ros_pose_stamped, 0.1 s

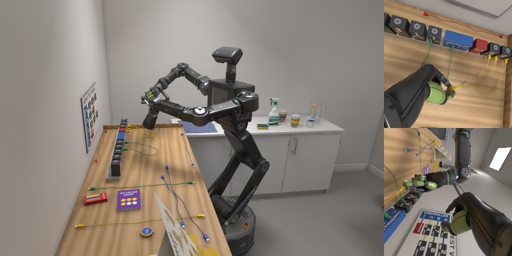R 503 -278 307, 88 -4 -47, 14 97 19, 13, tips 15 27 125, 15 67 126, 7 44 74, -10 40 66, -21 39 60. L 485 -207 164, -53 -58 -62, -74 -3 67, 1, tips 18 -35 125, 16 -56 126, 6 -45 63, -10 -43 56, -22 -42 51. Base. Camera 1130 1360 781, -49 -80 -35, -86 51 3
right_pose: {position: {x: 0.5032, y: -0.2775, z: 0.3070}, orientation: {x: 0.108, y: 0.849, z: 0.044, w: 0.515}}
right_gripper: {position: 0.0129}
right_thumb: {thumb_x: 0.0147, thumb_y: 0.0271, thumb_z: 0.1248}
right_index: {index_x: 0.0154, index_y: 0.0665, index_z: 0.1256}
right_middle: {middle_x: 0.0066, middle_y: 0.0435, middle_z: 0.0738}
right_ring: {ring_x: -0.0098, ring_y: 0.0404, ring_z: 0.0661}
right_little: {little_x: -0.0210, little_y: 0.0387, little_z: 0.0601}
left_pose: {position: {x: 0.4848, y: -0.2072, z: 0.1639}, orientation: {x: 0.718, y: -0.542, z: -0.039, w: 0.435}}
left_gripper: {position: 0.0009}
left_thumb: {thumb_x: 0.0178, thumb_y: -0.0346, thumb_z: 0.1248}
left_index: {index_x: 0.0159, index_y: -0.0563, index_z: 0.1258}
left_middle: {middle_x: 0.0065, middle_y: -0.0447, middle_z: 0.0626}
left_ring: {ring_x: -0.0101, ring_y: -0.0432, ring_z: 0.0559}
left_little: {little_x: -0.0220, little_y: -0.0422, little_z: 0.0508}
base: {forward: 0.0000, left: 0.0000, turn_left: 0.000}

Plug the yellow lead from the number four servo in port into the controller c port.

right_pose: {position: {x: 0.5005, y: -0.2733, z: 0.2980}, orientation: {x: 0.030, y: 0.842, z: 0.046, w: 0.537}}
right_gripper: {position: 0.0130}
right_thumb: {thumb_x: 0.0148, thumb_y: 0.0271, thumb_z: 0.1248}
right_index: {index_x: 0.0154, index_y: 0.0667, index_z: 0.1256}
right_middle: {middle_x: 0.0066, middle_y: 0.0436, middle_z: 0.0734}
right_ring: {ring_x: -0.0099, ring_y: 0.0405, ring_z: 0.0662}
right_little: {little_x: -0.0211, little_y: 0.0391, little_z: 0.0597}
left_pose: {position: {x: 0.4849, y: -0.2074, z: 0.1637}, orientation: {x: 0.718, y: -0.542, z: -0.039, w: 0.435}}
left_gripper: {position: 0.0000}
left_thumb: {thumb_x: 0.0175, thumb_y: -0.0468, thumb_z: 0.1208}
left_index: {index_x: 0.0177, index_y: -0.0432, index_z: 0.1210}
left_middle: {middle_x: 0.0064, middle_y: -0.0447, middle_z: 0.0633}
left_ring: {ring_x: -0.0106, ring_y: -0.0426, ring_z: 0.0559}
left_little: {little_x: -0.0216, little_y: -0.0421, little_z: 0.0508}
base: {forward: -0.0001, left: -0.0001, turn_left: -0.001}
